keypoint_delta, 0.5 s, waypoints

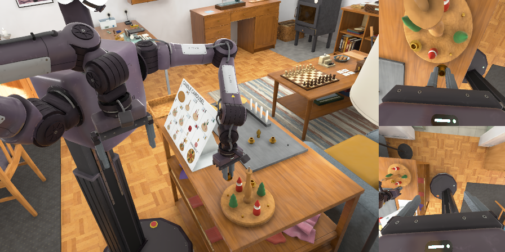R -183 409 497, 0 100 0, -85 0 -53, 110. L 84 773 753, 0 100 0, -85 0 -52, 17. Base. Camera 1651, -5 57 82, 100 9 0

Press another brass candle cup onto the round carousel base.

R500500500 L486521470515500508485500490 B500500500
